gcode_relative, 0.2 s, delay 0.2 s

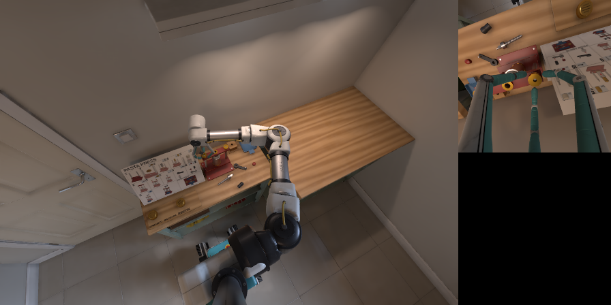R 581 -134 236, 0 0 -100, 74 68 0, 41, tips 0 -27 200, 24 13 200, -23 13 199. Camera 39 -36 1211, 44 -21 -87, -44 -90 0

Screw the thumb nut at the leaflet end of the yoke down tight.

G91 G1 X0.0 Y-0.8 Z0.2 A-0.2 B-0.4 C25.7 S40.7
